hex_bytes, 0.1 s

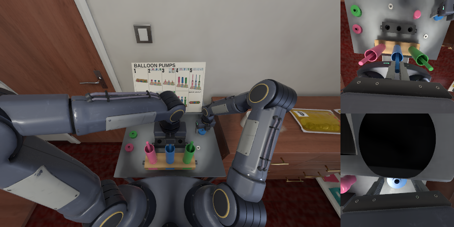R 222 729 434, 0 100 0, 98 0 18, 76. L -1 472 226, 0 100 0, 100 0 1, 11. Base. Camera 743, 0 78 63, 100 0 0

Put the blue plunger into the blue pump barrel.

8008008008008008004FF8017FE849800800800FFF800800800
